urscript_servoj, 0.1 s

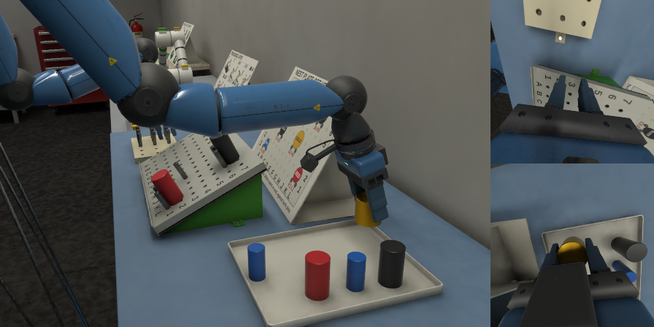R joints 25 26 65 2 -74 -5, 606 -456 85, 27 -10 -96, -34 -94 0, 50. L joints -4 6 100 3 -96 -106, 505 173 110, 16 -6 -99, 93 -34 17, 27. Torso joints 773. Base. Camera -27 -945 474, 54 76 -36, 81 -59 -4
servoj([0.4379, 0.4608, 1.1320, 0.0268, -1.2967, -0.0916]) # right
rq_move(120) # right
servoj([-0.0714, 0.1058, 1.7380, 0.0532, -1.6829, -1.8425]) # left
rq_move(182) # left
set_torso([0.773])
set_base([0.000, 0.000, 0.0000])

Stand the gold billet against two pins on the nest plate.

servoj([0.4374, 0.4588, 1.1381, 0.0262, -1.3003, -0.0909]) # right
rq_move(147) # right
servoj([0.0306, 0.2006, 1.6116, 0.0408, -1.7188, -1.9428]) # left
set_base([0.000, 0.000, -0.0001])
